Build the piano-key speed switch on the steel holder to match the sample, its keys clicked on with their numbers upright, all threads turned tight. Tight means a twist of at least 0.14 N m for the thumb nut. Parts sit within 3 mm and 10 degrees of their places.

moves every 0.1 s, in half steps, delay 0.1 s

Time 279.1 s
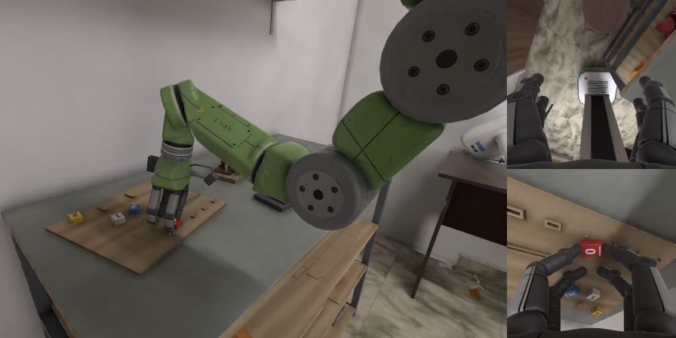C522 R458581378480598502492500400026t518479647i518521647m482516646r482484646e529534328 L436540268500600500517500598126t518574647i518426647m482426647r482574647e500506234

R504470502t500528488i500465483m500468483r500532483
R512444509500494500500t500536481i500454471m500460472r500540472
R538424533500482500500t500533481i500454470m500469477r500531477
R568418555500470500500i500453470m500469478r500531478
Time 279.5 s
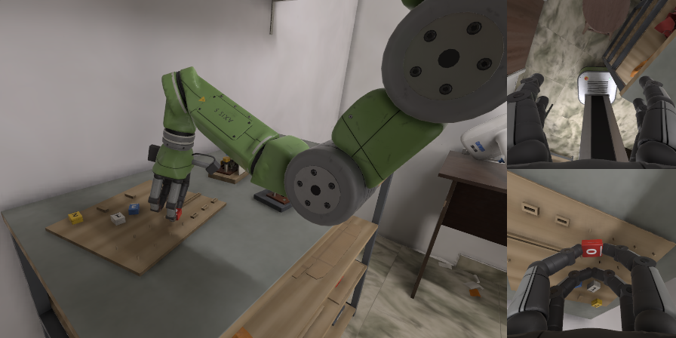C522 R461572381480598501498500400021t518483646i518520647m482505642r482495642e528532330 L436540268500600500517500598126t518574647i518426647m482426647r482574647e500506234

R593430573500462500500t500532482r500530479
R606450579499458498500
R615466578499456498500
R623474576499454498500
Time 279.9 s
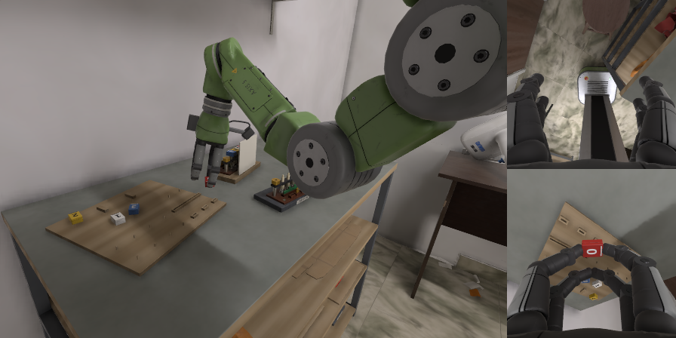C522 R482560396480598495526500403021t518483646i518520647m482505642r482495642e530525336 L436540268500600500517500598126t518574647i518426647m482426647r482574647e500506234

R628484570501454497500
R631490563502454499500
R634498555502454499500
R628504546502456499500
